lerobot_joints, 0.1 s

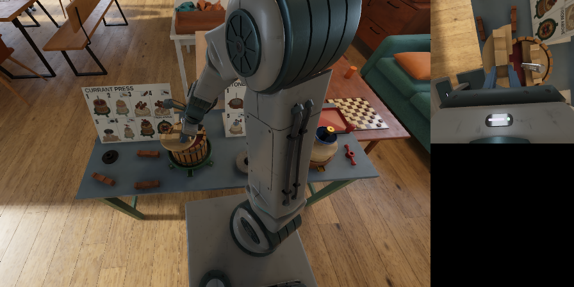R joints -25 12 -5 132 43 32 82, 403 204 265, 5 38 -92, 99 -14 0, 24. Torso joints 540. Base. Head -8 57. Camera -7 140 819, 54 -8 -84, -15 -99 0
{"j1.pos": -24.6, "j2.pos": 12.4, "j3.pos": -5.2, "j4.pos": 132.1, "j5.pos": 42.6, "j6.pos": 32.1, "j7.pos": 81.8, "grip.pos": 22, "t1.pos": 540.3, "forward.pos": 0.0, "left.pos": 0.0, "turn_left.pos": 0.0, "pan.pos": -8.4, "tilt.pos": 56.7}

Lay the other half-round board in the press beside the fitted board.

{"j1.pos": -18.6, "j2.pos": 15.4, "j3.pos": -4.9, "j4.pos": 131.5, "j5.pos": 46.4, "j6.pos": 34.3, "j7.pos": 69.3, "grip.pos": 12, "t1.pos": 540.4, "forward.pos": 0.1, "left.pos": 0.0, "turn_left.pos": 0.0, "pan.pos": -8.4, "tilt.pos": 56.7}
